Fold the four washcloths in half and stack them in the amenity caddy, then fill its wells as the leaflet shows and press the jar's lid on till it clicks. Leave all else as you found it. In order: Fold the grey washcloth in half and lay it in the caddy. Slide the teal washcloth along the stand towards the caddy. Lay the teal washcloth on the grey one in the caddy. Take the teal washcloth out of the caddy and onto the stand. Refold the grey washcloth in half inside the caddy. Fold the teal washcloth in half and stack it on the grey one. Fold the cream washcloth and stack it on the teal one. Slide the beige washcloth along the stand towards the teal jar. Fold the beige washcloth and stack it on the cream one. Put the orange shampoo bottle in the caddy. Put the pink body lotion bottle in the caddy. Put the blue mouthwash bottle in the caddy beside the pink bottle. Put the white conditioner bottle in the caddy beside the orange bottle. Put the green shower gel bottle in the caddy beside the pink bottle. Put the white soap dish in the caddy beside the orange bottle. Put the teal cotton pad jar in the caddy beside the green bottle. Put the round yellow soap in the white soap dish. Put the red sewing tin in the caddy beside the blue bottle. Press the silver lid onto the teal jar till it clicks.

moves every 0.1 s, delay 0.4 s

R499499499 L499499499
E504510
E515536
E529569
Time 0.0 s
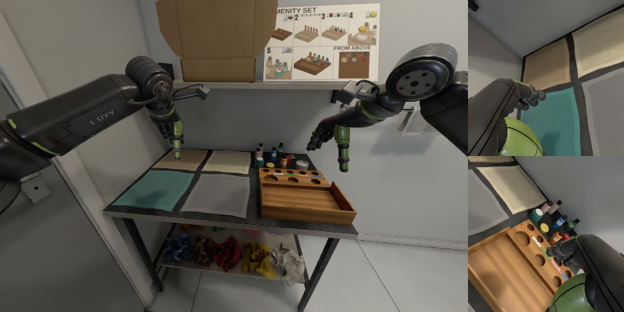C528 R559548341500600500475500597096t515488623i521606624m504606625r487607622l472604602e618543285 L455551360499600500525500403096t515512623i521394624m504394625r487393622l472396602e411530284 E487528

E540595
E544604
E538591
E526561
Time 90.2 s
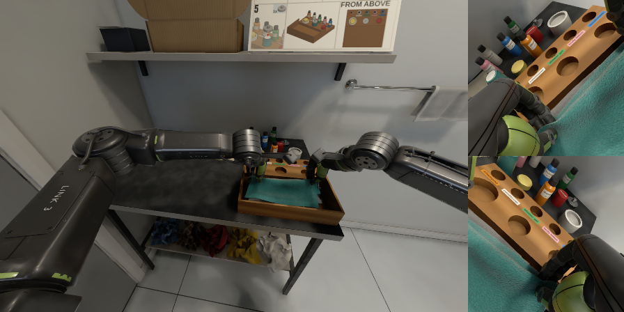C535 R564591345495600501493499600003t515542623i520560625m504560625r488555622l472557609e622553266 L521594350505600500466501406002t517457622i521440625m504441625r487446622l472445609e433543317 E508535

R499491498 L499489499t502477489
R499494498 L499492499
Lr500501500
Ll500501500
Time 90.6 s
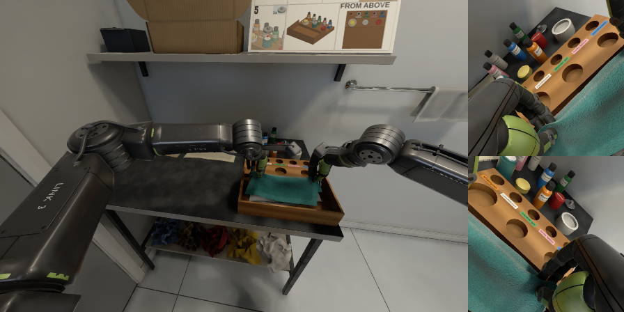C535 R564587343496600500493500600003t515542623i520560626m503560625r487554622l472556609e622551266 L521588349504600499466500406002t517457622i521440625m504441626r487446622l472445609e433540316 E508535

hold
hold
hold
hold
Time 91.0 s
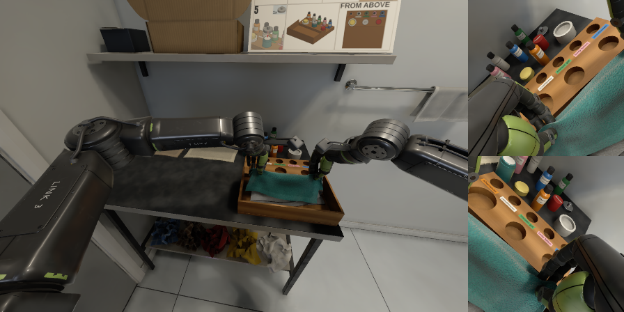C535 R564585343496600500493500600003t515542623i520560626m503560625r487554622l472556609e622551266 L521586349504600499466500406001t517457622i521440625m504441626r487447622l472445609e433539316 E508535

R499496496 L498499496
R498494492 L498498492
R497493488 L497498489
R497493485 L497498488
R497494485 L497499488
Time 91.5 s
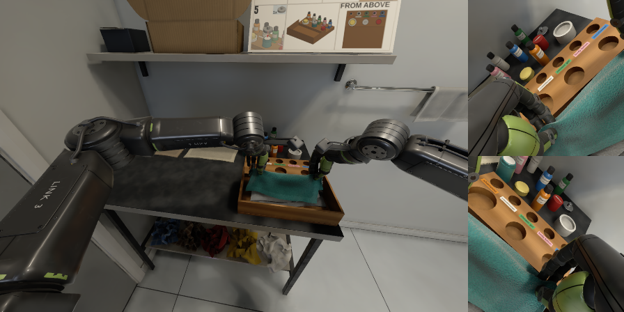C535 R564585342496600500493500600003t515542623i520560626m503560625r487554622l472556609e622550266 L521586349504600499466500406001t517457622i521440625m504441626r487447622l472446609e433539316 E508535

R497496486 L497499487
R497499487499500500500 L497502487
R497502488 L497506488
R498504492 L497509491
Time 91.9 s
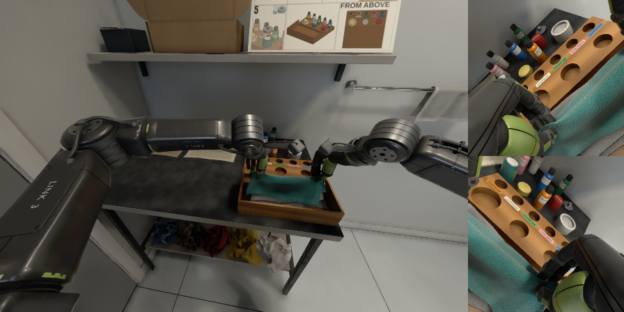C535 R563583337496600500493499600003t515542623i520560626m503560625r487554622l472556609e624550263 L520586344504600499466500406001t517457622i521440625m504441626r487447622l472446609e432538316 E508535

R499506497 L498509496
R500508504 L500509501
R500510509 L500509505
R501510512 L500508506
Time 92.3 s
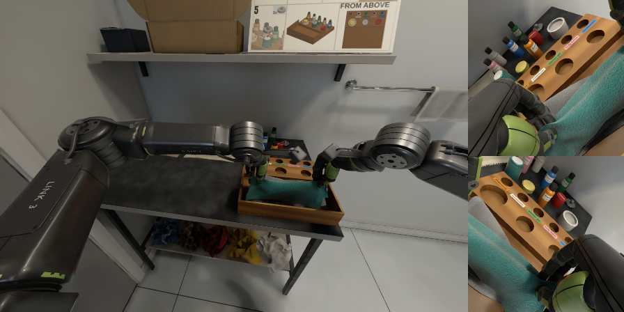C535 R562584333496600500493500600003t515542623i520560626m503560625r487554622l472556609e625550261 L519588340504600499466500406001t517457622i521440625m504441626r487447622l472446609e431539316 E508535

R501509512 L500506507
R501508511 L500505508
R501507511e498500504 L500505508
R501507512 L501505508
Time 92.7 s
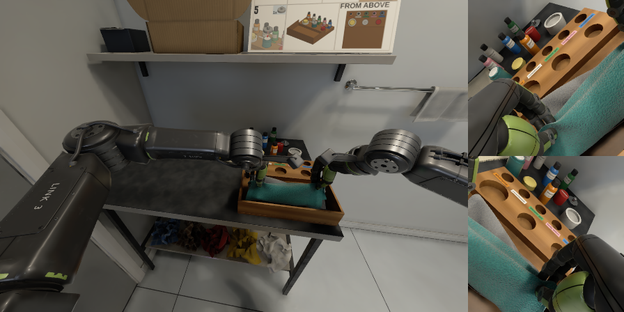C535 R563588336496600499493500600003t515542623i520560626m503560625r487554622l472556609e624552262 L520592341504600498466500406001t517457622i521440625m504441626r487447622l472446609e431541316 E508535

R501507512 L501505510
R501508511 L500505511
R501509510 L500506510
R500509505 L500506504
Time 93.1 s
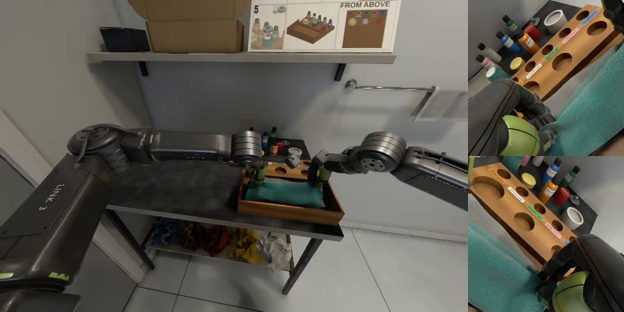C535 R564591341496600499493500600003t515542623i520560626m503560625r487554622l472556609e623552265 L520594345504600499466500406001t517457622i521440625m504441626r487447622l472446609e432543317 E508535

R499508500 L499507499
R499507496 L499506496
R499505496 L499504497
L499503498
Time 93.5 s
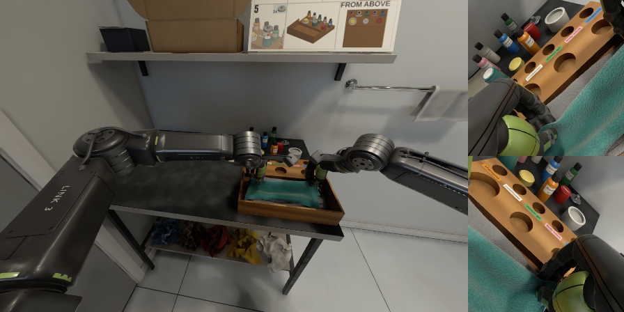C535 R564595345495600499493501600003t515542623i520560626m503560625r487554622l472556609e622554266 L521597349504600498466500406001t517457622i521440625m504441626r487447622l472446609e433545317 E508535

R500501499
L499500499
hold
Rt503524488
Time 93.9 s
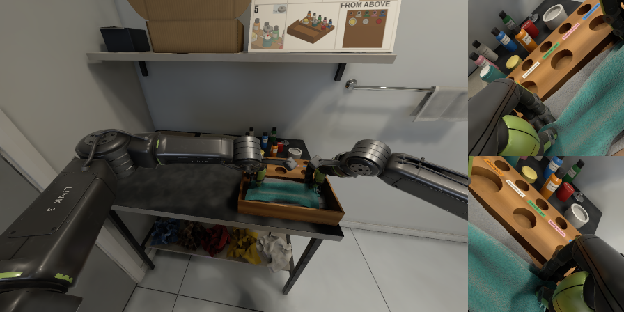C535 R564598345495600500493500600003t515542623i520560626m503560625r487554622l472556609e622555266 L521599348504600499466500406001t517457622i521440625m504441626r487447622l472446609e433546317 E508535

R500499499t502514494i501489496m501496498r500505501l500504500
Rt500493500i501503499m501507500r500514501l500513501
R500498499t500479502i501513500m501512500r500518500l499517500
R499497499t499476502i500514500m500514500r500512499l501512500
Rt499477501i500513500m500512500r500509499l501508499
R499497500t499491500i500505500m500508500l501505499
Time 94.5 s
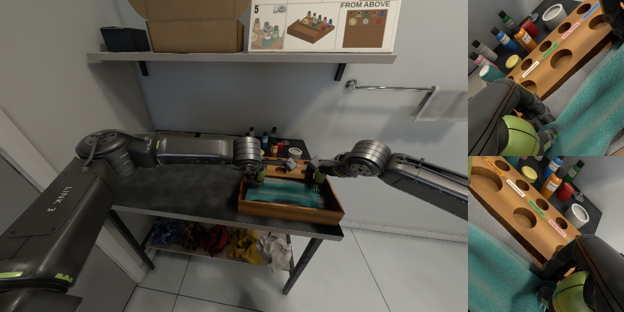C535 R564597345495600500493500600004t516542623i521561626m504561625r487556622l472558609e622555266 L521599348504600499466500406001t517457622i521440625m504441626r487447622l472446609e433546317 E508535

Rt500499500i500501500m500502500
Ri500499500m500498500
Rt500504500m499500500r500497500l500498500
Rt501509499i500497500m500499500
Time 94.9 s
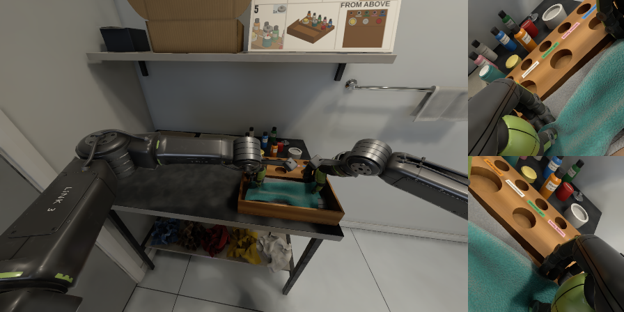C535 R564597345496600499493500600043t515517624i521575625m504576625r487573621l473574609e622555266 L521600348504600499466500406001t517457622i521440625m504441626r487447622l472446609e433546317 E508535

Rt501513498i500495499m500499500l500497500
Ri500495499m500498499
Rt500505499m500498500r500498500l500498500
R499499499t499500500i500499500m500498500r500497500l500497500
